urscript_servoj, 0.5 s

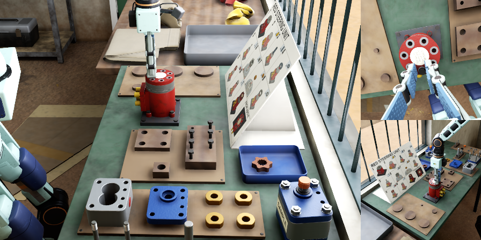R joints -14 25 -8 114 5 42 12, 464 58 968, 0 0 -100, -16 -99 0, 19. Torso joints 401. Base. Camera 314 -1095 1527, 16 83 -53, 98 -21 -2
servoj([-0.2463, 0.4346, -0.1380, 1.9873, 0.0920, 0.7286, 0.2162])
rq_move(220)
set_torso([0.401])
set_base([0.000, 0.000, 0.0000])

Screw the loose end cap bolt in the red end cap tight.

servoj([-0.0290, 0.4293, 0.1420, 1.9962, -0.0926, 0.7246, -0.8056])
